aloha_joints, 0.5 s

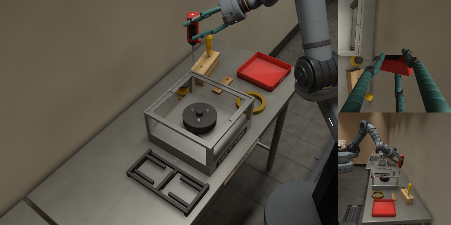R joints -16 93 29 112 70 63 -92, 543 -335 371, 86 -15 -48, 50 42 76, 60. Torso joints 860. Base. Camera 609 791 1087, 3 -69 -72, -100 3 -7
[-0.277, 1.623, 0.500, 1.963, 1.224, 1.105, -1.600, 0.47, 0.860, 0.000, 0.000, 0.000]

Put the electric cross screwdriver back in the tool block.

[-0.256, 1.642, 0.690, 1.833, 1.600, 0.902, -1.657, 0.31, 0.860, 0.000, 0.000, 0.000]
